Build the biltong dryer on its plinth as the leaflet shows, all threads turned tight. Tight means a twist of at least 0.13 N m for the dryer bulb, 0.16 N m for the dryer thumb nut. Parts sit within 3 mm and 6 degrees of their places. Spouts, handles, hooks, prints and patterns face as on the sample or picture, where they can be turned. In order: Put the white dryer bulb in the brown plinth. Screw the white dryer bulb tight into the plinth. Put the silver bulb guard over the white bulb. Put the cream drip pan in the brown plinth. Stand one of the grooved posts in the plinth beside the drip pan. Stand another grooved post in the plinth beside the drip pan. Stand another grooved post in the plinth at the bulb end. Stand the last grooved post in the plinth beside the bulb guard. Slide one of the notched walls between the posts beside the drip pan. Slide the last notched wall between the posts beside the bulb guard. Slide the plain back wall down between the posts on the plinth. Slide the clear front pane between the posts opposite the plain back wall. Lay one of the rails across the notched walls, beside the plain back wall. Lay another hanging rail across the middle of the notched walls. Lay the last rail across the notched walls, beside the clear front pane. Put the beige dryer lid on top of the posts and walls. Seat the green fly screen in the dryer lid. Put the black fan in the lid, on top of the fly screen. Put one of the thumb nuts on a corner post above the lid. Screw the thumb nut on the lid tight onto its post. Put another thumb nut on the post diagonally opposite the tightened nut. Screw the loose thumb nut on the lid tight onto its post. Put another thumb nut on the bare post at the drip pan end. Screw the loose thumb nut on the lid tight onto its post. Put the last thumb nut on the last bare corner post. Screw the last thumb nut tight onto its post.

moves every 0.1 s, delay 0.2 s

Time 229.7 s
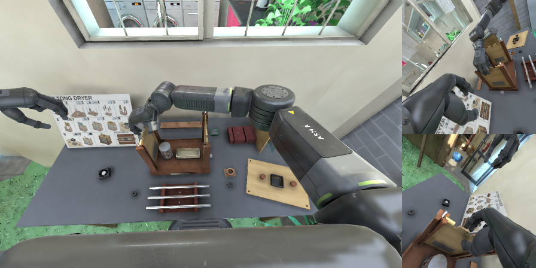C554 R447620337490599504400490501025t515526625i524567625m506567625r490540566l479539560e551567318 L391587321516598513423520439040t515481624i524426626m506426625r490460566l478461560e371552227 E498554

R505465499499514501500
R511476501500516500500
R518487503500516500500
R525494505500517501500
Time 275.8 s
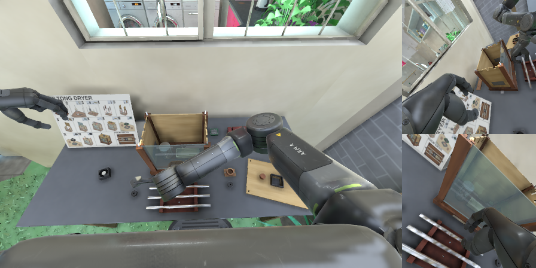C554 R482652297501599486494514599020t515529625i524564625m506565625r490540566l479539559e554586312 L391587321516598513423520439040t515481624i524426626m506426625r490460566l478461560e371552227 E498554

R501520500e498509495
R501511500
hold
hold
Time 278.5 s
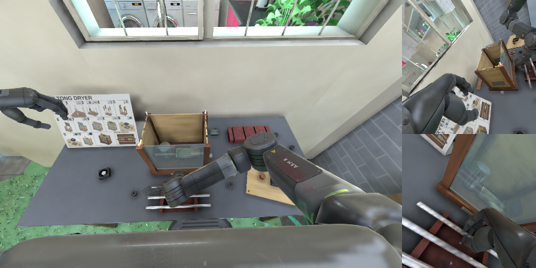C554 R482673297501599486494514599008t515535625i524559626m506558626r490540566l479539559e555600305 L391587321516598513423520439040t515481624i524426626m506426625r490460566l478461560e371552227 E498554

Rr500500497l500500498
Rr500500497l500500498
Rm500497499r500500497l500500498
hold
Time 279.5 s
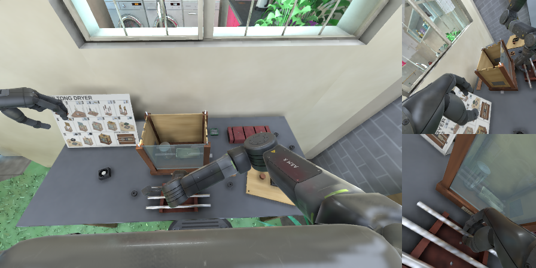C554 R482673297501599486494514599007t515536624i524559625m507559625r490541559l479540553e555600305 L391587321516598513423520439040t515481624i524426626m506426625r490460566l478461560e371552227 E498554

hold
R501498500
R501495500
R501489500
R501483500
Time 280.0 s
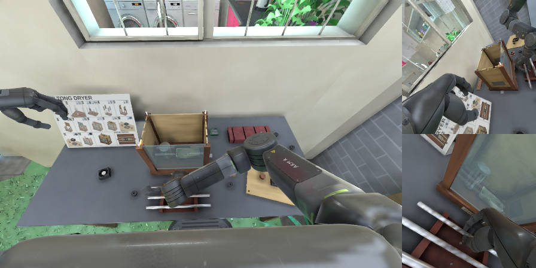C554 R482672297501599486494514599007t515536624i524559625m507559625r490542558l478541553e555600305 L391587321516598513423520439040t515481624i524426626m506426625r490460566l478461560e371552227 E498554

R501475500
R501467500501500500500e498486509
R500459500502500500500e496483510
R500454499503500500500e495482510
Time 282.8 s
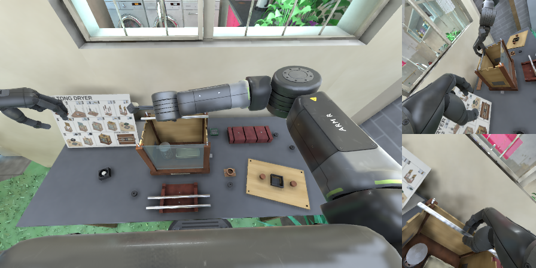C554 R478612349499599513494487599007t515536624i524559625m506559625r490542557l478541552e560557320 L391587321516598513423520439040t515481624i524426626m506426625r490460566l478461560e371552227 E498554

hold
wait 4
R502498498
hold
R501499499
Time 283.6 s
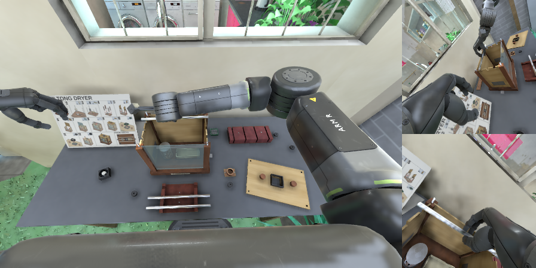C554 R478612349499599513494487599007t515536624i524559625m506559625r490542557l478541552e560557320 L391587321516598513423520439040t515481624i524426626m506426625r490460566l478461560e371552227 E498554

hold
hold
R502501499
R502503499501499502500
R502505499
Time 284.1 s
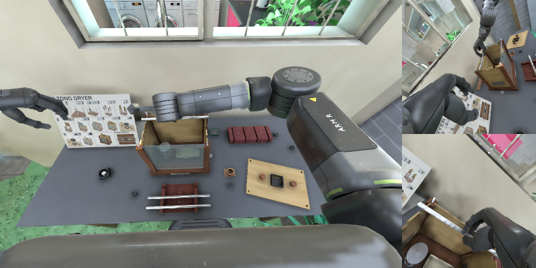C554 R479612349499599513494487599007t515536624i524559625m506559625r490542557l478541552e560557320 L391587321516598513423520439040t515481624i524426626m506426625r490460566l478461560e371552227 E498554

R502505499
R502505499500500501500
R501504499
R501504499
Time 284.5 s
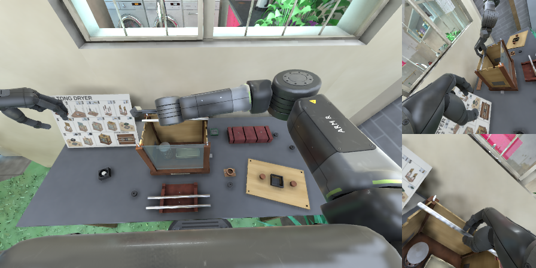C554 R479615349497599514494486599007t515536624i524559625m506559625r490542557l478541552e561559320 L391587321516598513423520439040t515481624i524426626m506426625r490460566l478461560e371552227 E498554

R501504499
R501505499
R501505499t500507498
R501504499
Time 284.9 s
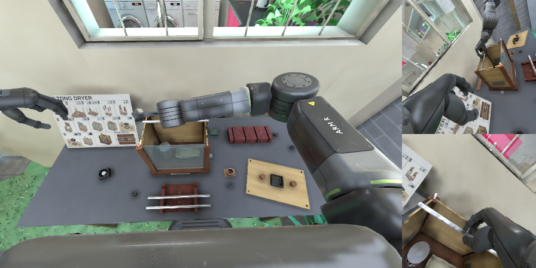C554 R479617349496599514494486599007t515536624i524559625m506559625r490542557l478541552e562560320 L391587321516598513423520439040t515481624i524426626m506426625r490460566l478461560e371552227 E498554

hold
R501500500
hold
hold
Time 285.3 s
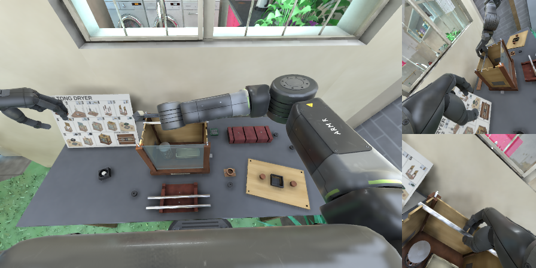C554 R479619349496599514494486599007t515536624i524559625m506559625r490542557l478541552e562561320 L391587321516598513423520439040t515481624i524426626m506426625r490460566l478461560e371552227 E498554

hold
Rt500505498i499497499m500498499
Rt500501500i500499500m500499500
Rt500499500i500501500m500501500
Rt500499500i500502500m500502500
Rt500498500i500502500m500502500
Rt500498500i500503500m500503500
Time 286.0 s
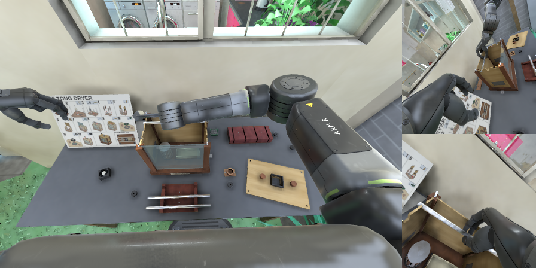C554 R479619349496599514494486599009t515535625i524559626m506559625r490542557l478541552e561562320 L391587321516598513423520439040t515481624i524426626m506426625r490460566l478461560e371552227 E498554

Rt500494500i500504500m500504500r500499502l500499501
Rt500495500m500503500r500499504l500499504
hold
Rl500500503
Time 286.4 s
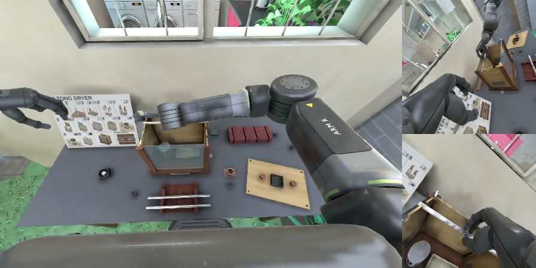C554 R479619349496599514494486599015t515532625i524562625m506563625r490542558l478541553e562562320 L391587321516598513423520439040t515481624i524426626m506426625r490460566l478461560e371552227 E498554

Rr500500502
Rr500500502l500500502
Rr500500502
Rr500500502
Rr500500502l501500501
R501497499
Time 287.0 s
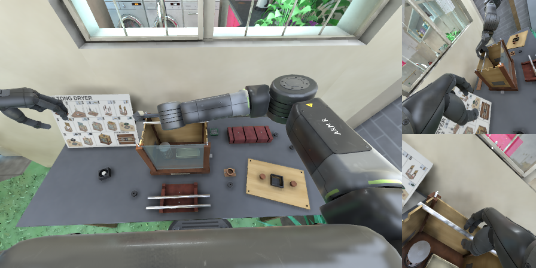C554 R479619349496599514494486599020t515529625i524564625m506564625r490541563l478540558e562562320 L391587321516598513423520439040t515481624i524426626m506426625r490460566l478461560e371552227 E498554

R501491499l501499501e498492501
R501485498499500500500r500499501
R501484491498500500500
R502484483497500500500r500499501
R502488470494500499500
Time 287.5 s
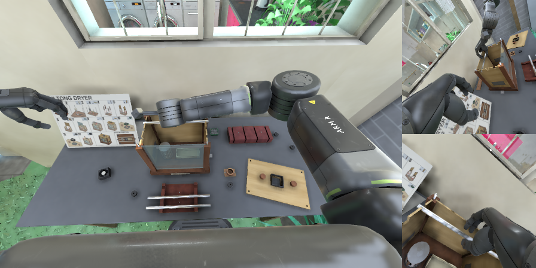C554 R479615349496599514494486599020t515529625i524564625m506564625r490541565l479539559e562559320 L391587321516598513423520439040t515481624i524426626m506426625r490460566l478461560e371552227 E498554

R502492459492500499500e495497500
R502494452491500499500e493497500
R503494450490500499500e493499500
R503493450490500499500e491501500
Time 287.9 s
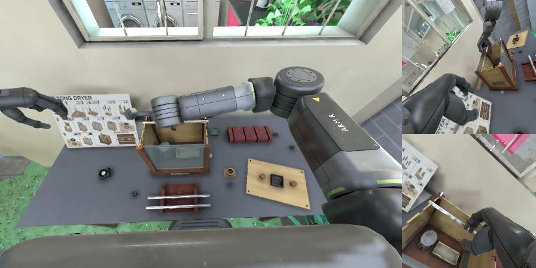C554 R479610336497600506494494600020t515529625i524564625m506564625r490540566l479539559e561557320 L391587321516598513423520439040t515481624i524426626m506426625r490460566l478461560e371552227 E498554

R503494450490500499500e487501499
R502495450489500498500e486488500
R502499450489500498500e484477500
R502508453490500499500e484491499
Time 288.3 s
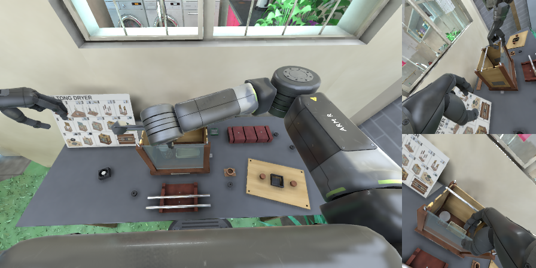C554 R481608314499600492494508599020t515529625i524564625m506564625r490540566l479539559e558557320 L391587321516598513423520439040t515481624i524426626m506426625r490460566l478461560e371552227 E498554

R503519457491500499500e485515498
R502532466493500499500e486529497
R502542477495500499500e492545495
R501547488497500500500e499558490
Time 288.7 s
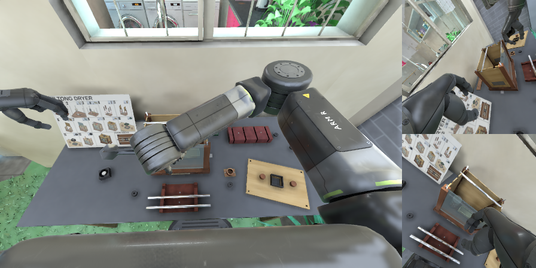C554 R482612294501597477494523597020t515529625i524564625m506564625r490540566l479539559e552555320 L391587321516598513423521439040t515481624i524426626m506426625r490460566l478461560e371552227 E498554

R501550495e506564485
R502551499e508552484
R502550500
R501549500
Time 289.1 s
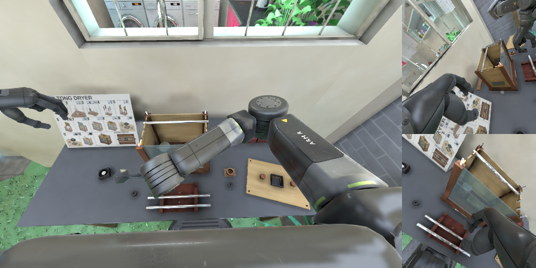C554 R483632287502596472494528596020t515529625i524564625m506564625r490540566l479539559e552578316 L391587321516598513423520439040t515481624i524426626m506426625r490460566l478461560e371552227 E498554

R501547500e503527487
R501540500
R501532500
R501522500
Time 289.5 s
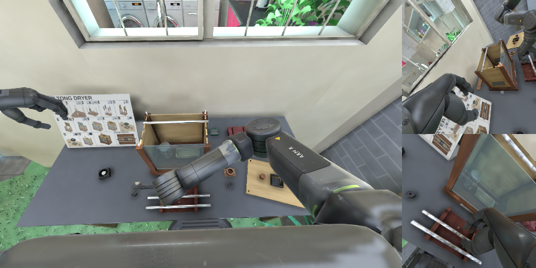C554 R483654287502596472494528596020t515529625i524564625m506564625r490540566l479539559e554591310 L391587321516598513423520439040t515481624i524426626m506426625r490460566l478461560e371552227 E498554

R501514500
R501506500
hold
hold
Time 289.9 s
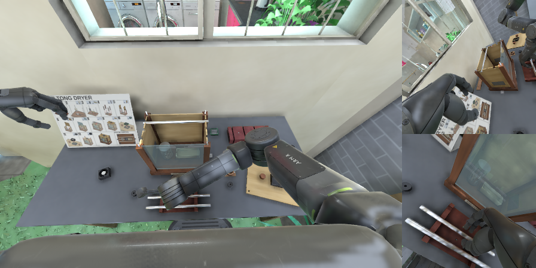C554 R483665287502596472494528596020t515529625i524564625m506564625r490540566l479539559e555597307 L391586321516598513423520439040t515481624i524426626m506426625r490460566l478461560e371552227 E498554

hold
hold
R500499501
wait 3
R501503500
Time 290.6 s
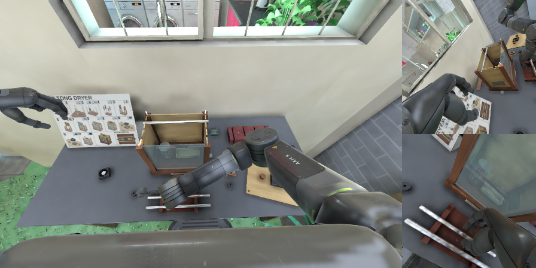C554 R483665287502596473494527596020t515529625i524564625m506564625r490540566l479539559e555597307 L391586321516598513423520439040t515481624i524426626m506426625r490460566l478461560e371552227 E498554

R501508500
R500513500
R500515500
R501513501e497503497
R501509500
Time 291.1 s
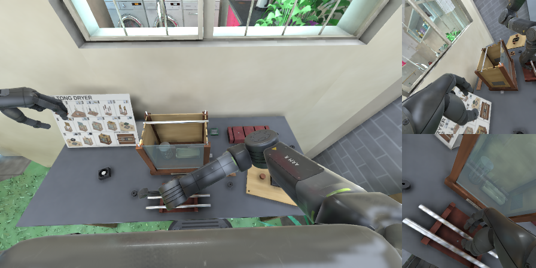C554 R482668287502596472494528596020t515529625i524564625m506564625r490540566l479539559e555598306 L391586321516598513423520439040t515481624i524426626m506426625r490460566l478461560e371552227 E498554

hold
hold
Rt500504500i500497500m500498501
Rt500506500i500495500m500496501
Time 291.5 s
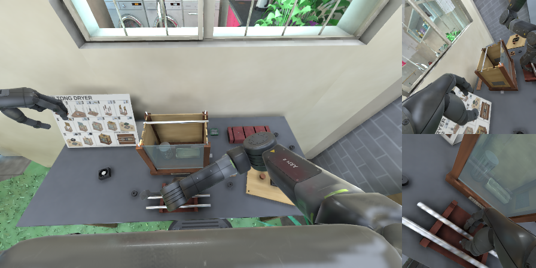C554 R482673287502596473494528596020t515529625i524564625m506564625r490540566l479539559e555600305 L391587321516598513423520439040t515481624i524426626m506426625r490460566l478461560e371552227 E498554

R501500500i500495500m500496500
Rt500506500i500495500m500494500
Rt500505500i500495500m500494500
Rt500501500i500494500
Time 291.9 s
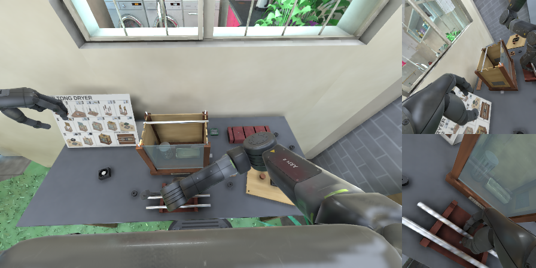C554 R482673287502596473494527596012t515534625i524560626m506561626r490540566l479539559e555600305 L391587321516598513423520439040t515481624i524426626m506426625r490460566l478461560e371552227 E498554

Rt501504498i499498499m500499498
Rt501509496i499497498m500497497r500501498l500500498
Rt501510497m500498498r500500497
R501499500i499496499m500497499l501500497
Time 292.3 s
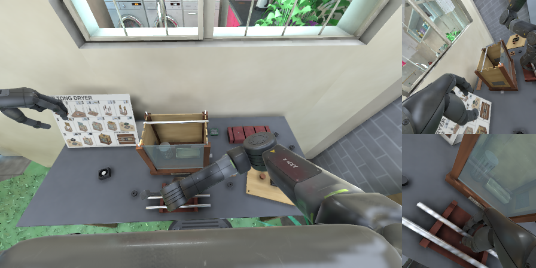C554 R482673287502596473494527596008t515534625i524557626m506558626r490540566l479539559e555600305 L391587321516598513423520439040t515481624i524426626m506426625r490460566l478461560e371552227 E498554

Rm500496499r500500497
Rr500500497l501501498
Rl500500498
Rr500500497l500500498
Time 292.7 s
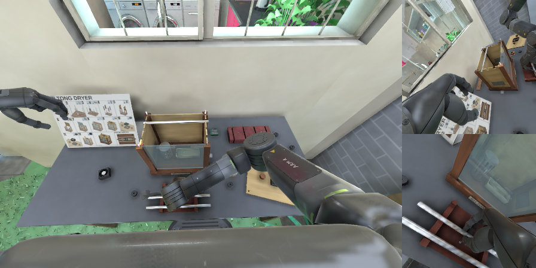C554 R482673287502596473494527596007t515536624i524558626m506558626r490540563l479539556e555600305 L391587321516598513423520439040t515481624i524426626m506426625r490460566l478461560e371552227 E498554

R501497500
R501494500r500501498l500501498
R501489500
R501484500
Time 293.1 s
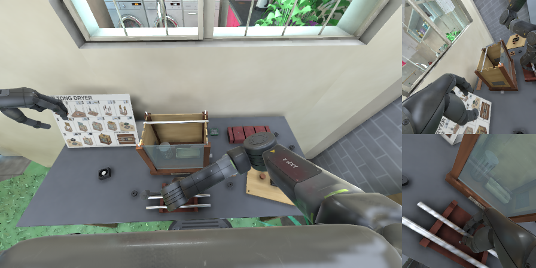C554 R482673287502596473494527596007t515536624i524558626m506558626r490540560l479540554e555600305 L391587321516598513423520439040t515481624i524426626m506426625r490460566l478461560e371552227 E498554

R501475500r500501499l500501499
R500467500e498485509
R500460500e496482511
R500454500e496481511
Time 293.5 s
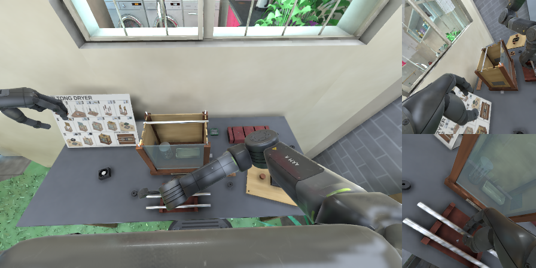C554 R483665287501596473494527596007t515536624i524558626m506558626r490541558l478541553e555597307 L391587321516598513423520439040t515481624i524426626m506426625r490460566l478461560e371552227 E498554

R501452500e496481510
R501449500e495479510
R501448500e493479509
R501448501e492478508
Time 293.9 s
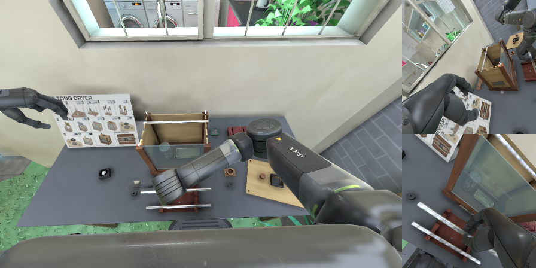C554 R482646287501596473494527596007t515536624i524558626m506558626r490542558l478541552e554589311 L391587321516598513423520439040t515481624i524426626m506426625r490460566l478461560e371552227 E498554

R501449504e492468511
R500451509501499500500e493450514
R500454518502500500500e498437514
R500459528503500500500e505432510
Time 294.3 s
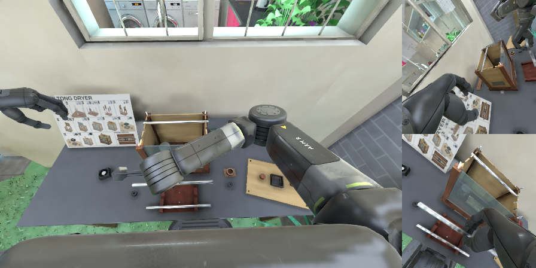C554 R482624288501596473494527596007t515536624i524558626m506558626r490542558l478541552e552578316 L391587321516598513423520439040t515481624i524426626m506426625r490460566l478461560e371552227 E498554

R500469538504500500500e511446505
R499479544506500500500e510468501
R499488548506500500500
R499493549506500501500
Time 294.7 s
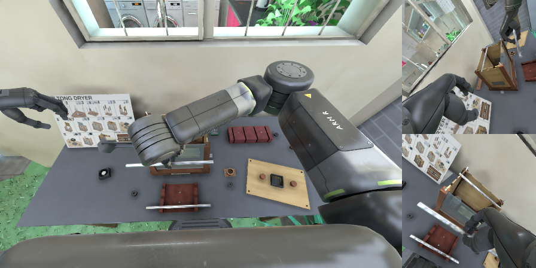C554 R482607300501597478494522597007t515536624i524558626m506558626r490542558l478541552e554551320 L391587321516598513423521439040t515481624i524426626m506426625r490460566l478461560e371552227 E498554

R500496548507500501500
R500496547507500500500
R500498543507500500500
R499502537507500501500
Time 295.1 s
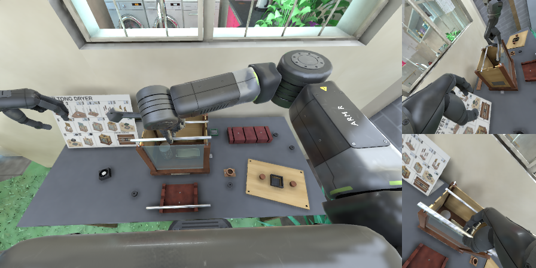C554 R480604321501599487494514599007t515536624i524558626m506558626r490542558l478541552e559548320 L391587321516598513423520439040t515481624i524426626m506426625r490460566l478461560e371552227 E498554

R500511525506500501500
R501518513505500501500
R501518505
R501513501502500500500
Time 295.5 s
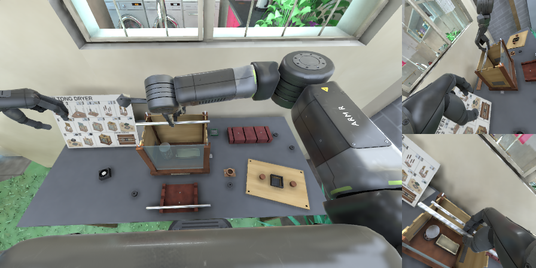C554 R479606338501600496493504600007t515536624i524558626m506558626r490542558l478541552e560549320 L391587321516598513423520439040t515481624i524426626m506426625r490460566l478461560e371552227 E498554

R501508499502500500500t500507498i500495498r499501499
R500504499
hold
R501499499
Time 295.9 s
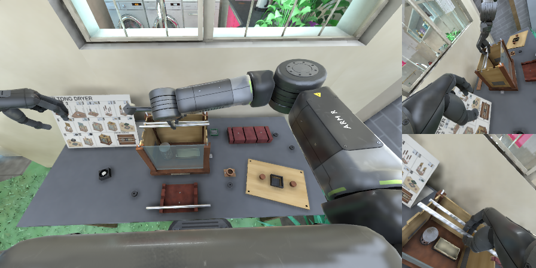C554 R479612340500600499494501600007t515536624i524558626m506558626r490542558l478541552e560553320 L391587321516598513423520439040t515481624i524426626m506426625r490460566l478461560e371552227 E498554

hold
hold
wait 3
R502499499
hold
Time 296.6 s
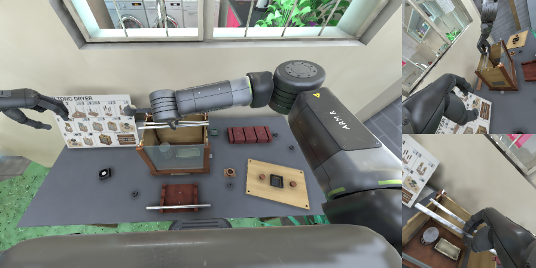C554 R479613339500600500494500600007t514535624i524557625m506558626r489542557l478541552e560553320 L391587321516598513423520439040t515481624i524426626m506426625r490460566l478461560e371552227 E498554

hold
R501499499
hold
R501500499500501500500
R501502498500503499500t502508498i499497499m500495498
R501503498501503499500
R501504498501503499500
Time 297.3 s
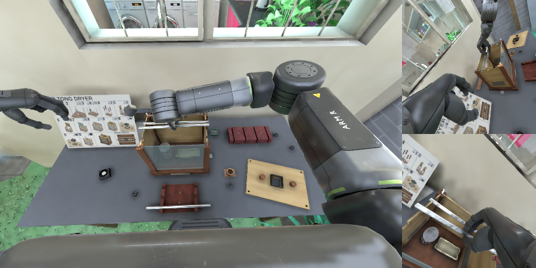C554 R479613339500600499494501600007t514535624i524557625m506558626r489542557l478541552e560554320 L391587321516598513423520439040t515481624i524426626m506426625r490460566l478461560e371552227 E498554

R501504499
R501505499500502499500
R501505499
R501499499500500500500
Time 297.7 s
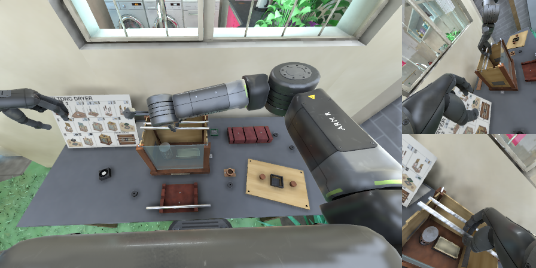C554 R479615339502600500498500600007t515535625i524558625m507558625r489542557l478541552e558555320 L391587321516598513423520439040t515481624i524426626m506426625r490460566l478461560e371552227 E498554

hold
hold
hold
hold
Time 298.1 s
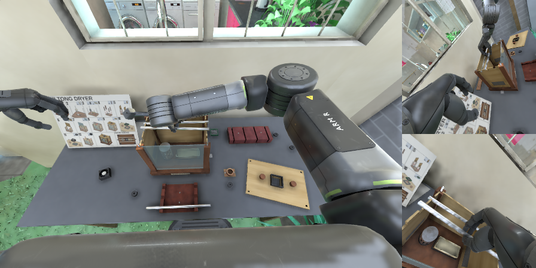C554 R479615339502600500499500600007t515535625i524558625m507557625r489542557l478541552e557555320 L391587321516598513423520439040t515481624i524426626m506426625r490460566l478461560e371552227 E498554

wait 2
R501499500500499500500
R501498500500497500500
R502498500500496500500
R502499500500496500500
R501502499
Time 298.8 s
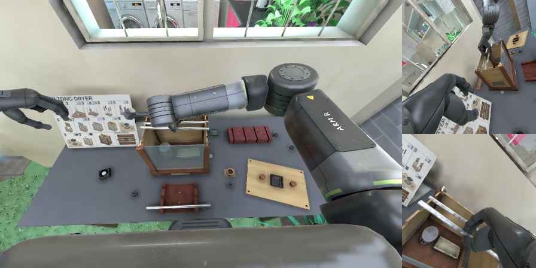C554 R479615339502600500497500600007t515535625i524558625m507557625r489542557l478541552e558555320 L391587321516598513423520439040t515481624i524426626m506426625r490460566l478461560e371552227 E498554

R501504499
R501504499
R501504500
R501505500
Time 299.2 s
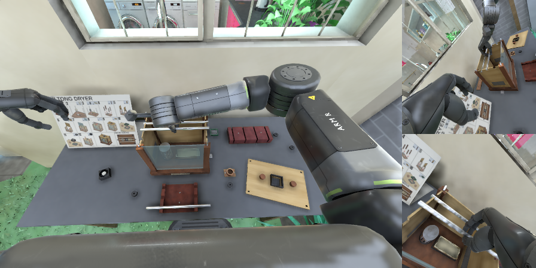C554 R479616339502600500494500600007t515535625i524558625m507557625r489542557l478541552e559556320 L391587321516598513423520439040t515481624i524426626m506426625r490460566l478461560e371552227 E498554

R501505499
R501504499
hold
hold
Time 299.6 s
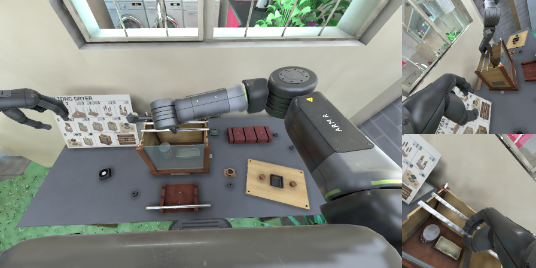C554 R479619339503600500494500600007t515535625i524558625m507557625r489542557l478541552e558557320 L391587321516598513423520439040t515481624i524426626m506426625r490460566l478461560e371552227 E498554

R501499499
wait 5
Rt500504499i500498499m500498499
Rt501500500i500499500m500499500
Rt500499500i500501500m500501500
